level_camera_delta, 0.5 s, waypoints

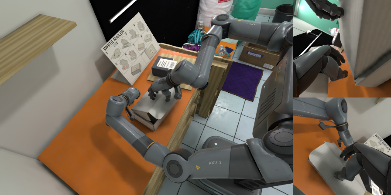R -22 617 426, 0 100 1, -93 -1 36, 51, tips 17 13 124, 27 81 125, 6 80 124, -15 75 121. L -177 701 489, -21 91 36, -61 16 -78, 26, tips 17 -25 123, 25 -68 124, 6 -68 124, -14 -68 121. Camera 1641, -12 81 57, 99 14 0

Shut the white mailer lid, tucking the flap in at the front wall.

R500500500500500500499t500500500i500499500m500500500r500500500 L507505499500499500501t500500500i500501500m500500500r500500500
